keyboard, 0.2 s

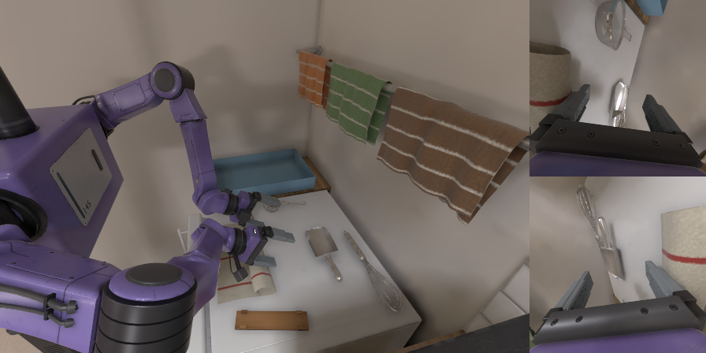R 31 565 451, 84 50 19, -49 86 -11, 94. L -2 564 598, 85 50 19, 48 -87 11, 94. Base. Camera 644, -1 57 82, 100 2 0

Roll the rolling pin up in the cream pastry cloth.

R> a8 r3 s2 L> a10 r3 s2
